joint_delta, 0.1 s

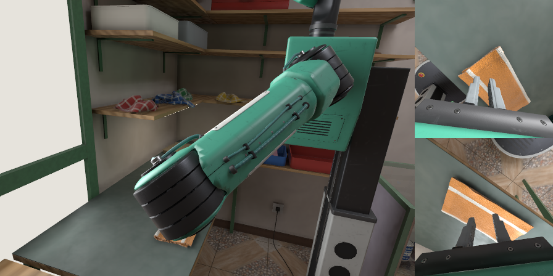R joints 27 10 -77 108 12 -102 33, 377 60 903, 30 -2 -95, -68 70 -23, 34. L joints 49 55 -90 118 48 -63 -60, 430 213 901, 14 -15 -98, 74 -64 20, 17. Torso joints 824. Base. Camera 145 830 1387, 28 -92 -28, -95 -31 5

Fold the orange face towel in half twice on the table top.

R484458525462497483546500 L535483493452598495377498 B500500500
